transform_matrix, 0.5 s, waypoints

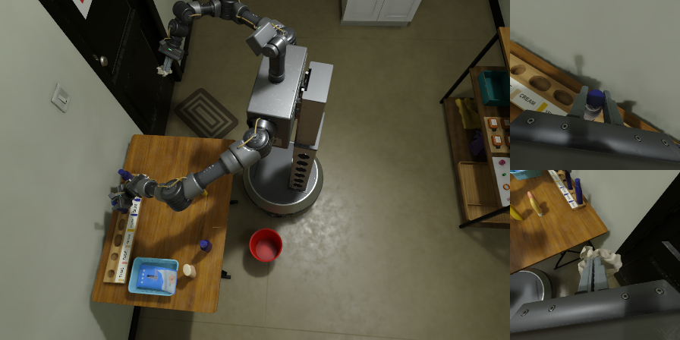R 646 -118 1017, 30 64 -71, 95 -18 24, 2. L 730 574 830, 68 40 -61, 51 -86 1, 26. Base. Camera -123 810 2344, 14 -35 -93, -97 -24 -5
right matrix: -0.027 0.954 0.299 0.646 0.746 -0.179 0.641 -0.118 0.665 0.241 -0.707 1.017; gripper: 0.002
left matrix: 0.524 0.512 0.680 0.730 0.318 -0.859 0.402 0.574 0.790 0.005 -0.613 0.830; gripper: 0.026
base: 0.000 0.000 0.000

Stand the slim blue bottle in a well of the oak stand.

right matrix: -0.026 0.954 0.300 0.647 0.746 -0.181 0.641 -0.118 0.665 0.241 -0.707 1.017; gripper: 0.000
left matrix: 0.525 0.512 0.680 0.730 0.318 -0.859 0.402 0.574 0.790 0.005 -0.613 0.829; gripper: 0.046
